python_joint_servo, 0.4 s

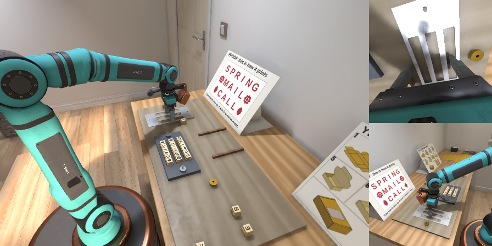R joints -46 -7 118 0 68 31, 411 364 852, 0 0 -100, -25 97 0, 92. Camera 424 -503 1419, 6 81 -58, 100 -9 -2
arm.servo_j([-0.805, -0.116, 2.062, 0.000, 1.193, 0.547])
arm.gripper.move(0.092)

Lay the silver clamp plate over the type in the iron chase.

arm.servo_j([-0.804, -0.113, 2.072, 0.000, 1.180, 0.547])
